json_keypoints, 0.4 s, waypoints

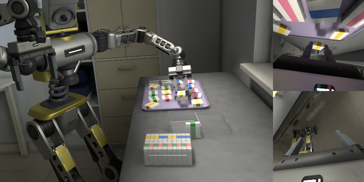R 316 -342 309, 0 0 -100, 0 -100 0, 110. L 453 322 74, 35 -61 -71, 90 42 8, 37. Base. Camera 1012 -797 518, -56 76 -33, 82 57 -8
{"right": {"points": [316.0, -342.0, 428.5, 316.0, -277.2, 308.4, 315.9, -407.2, 308.6]}, "left": {"points": [411.3, 395.2, 159.9, 478.7, 334.1, 76.5, 426.9, 309.9, 72.1]}, "base": [0.0, 0.0, 0.000]}

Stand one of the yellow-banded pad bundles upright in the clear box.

{"right": {"points": [316.3, -341.9, 428.5, 316.2, -277.1, 308.4, 316.2, -407.1, 308.6]}, "left": {"points": [425.6, 358.8, 200.9, 493.0, 288.7, 125.2, 440.9, 283.7, 104.3]}, "base": [-0.1, 0.0, 0.000]}
